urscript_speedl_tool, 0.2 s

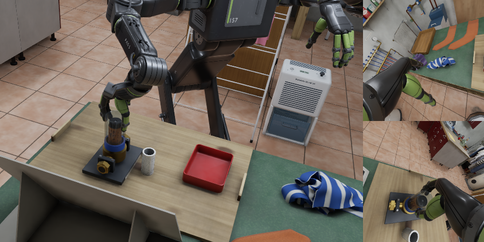R -104 615 841, 1 100 -2, -72 2 69, 52, tips 14 14 124, 24 80 126, 6 80 125, -10 40 64, -22 39 58. L 456 414 989, 0 100 0, -43 0 90, 96, tips 15 12 123, 21 -106 124, 4 -106 125, -13 -107 122, -28 -104 102. Base. Camera 777, 7 57 82, 99 -12 0

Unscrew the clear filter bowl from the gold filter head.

speedl(in_tool([-0.004, 0.002, 0.002, 0.00, -0.03, -1.16]), a=5) # right
rq_move(160) # right
set_thumb([0.002, 0.031, -0.010]) # right
set_index([-0.002, -0.026, -0.005]) # right
set_middle([0.000, -0.023, -0.006]) # right
set_ring([0.000, 0.000, -0.009]) # right
set_little([0.003, 0.003, -0.005]) # right
speedl(in_tool([0.000, 0.000, 0.000, 0.00, 0.00, 0.00]), a=5) # left
rq_move(0) # left
set_thumb([0.000, 0.000, 0.000]) # left
set_index([0.000, 0.000, 0.000]) # left
set_middle([0.000, 0.000, 0.000]) # left
set_ring([0.000, 0.000, 0.000]) # left
set_little([0.000, 0.000, 0.000]) # left
set_base([0.000, 0.000, 0.00])
